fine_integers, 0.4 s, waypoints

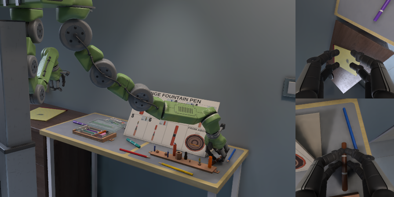R 644 -505 26, 53 4 -85, 7 -100 0, 0, tips 18 -7 147, 18 7 147, -18 12 148, -18 -15 148. L 390 484 218, 41 38 -83, -69 -46 -56, 25, tips 18 21 147, 18 -20 147, -18 -21 147, -18 21 147. Base. Camera -533 -1155 598, 70 67 -23, 70 -72 4
64440,-50533,2622,-30018,-1083,-8610,0,1842,-748,14699,1842,665,14746,-1842,1249,14769,-1842,-1529,14773,39034,48405,21756,-22785,11816,-2690,2544,1843,2101,14670,1842,-2044,14669,-1842,-2077,14663,-1842,2060,14658,0,0,0

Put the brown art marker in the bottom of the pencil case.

64327,-50119,5613,-30152,-1079,-8678,28,1842,-491,14494,1842,127,14433,-1842,434,14414,-1842,-604,14418,39121,48301,21779,-22784,11817,-2686,2537,1843,2097,14675,1842,-2080,14679,-1842,-2070,14692,-1842,2059,14668,2,5,1
